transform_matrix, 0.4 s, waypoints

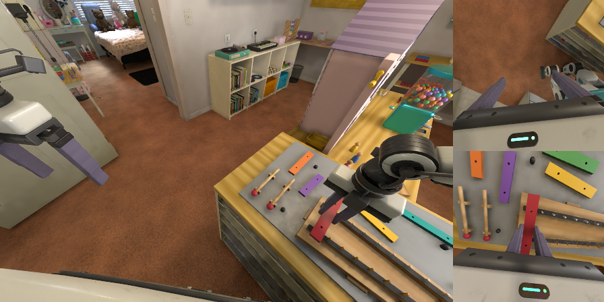R 358 -267 84, 0 0 -100, -63 -78 0, 27. L 293 372 259, 0 0 -100, 0 -100 0, 128. Base. Head 8 47. Camera 149 11 534, 68 9 -73, 13 -99 0
right matrix: 0.776 -0.631 0.004 0.358 -0.631 -0.776 0.002 -0.267 0.002 -0.004 -1.000 0.084; gripper: 0.027
left matrix: 1.000 0.000 0.000 0.293 0.000 -1.000 0.000 0.372 0.000 0.000 -1.000 0.259; gripper: 0.128
base: 0.000 0.000 0.000
head: 0.133 0.813

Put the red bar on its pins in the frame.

right matrix: 0.777 -0.630 0.004 0.358 -0.630 -0.777 0.002 -0.266 0.002 -0.004 -1.000 0.078; gripper: 0.000
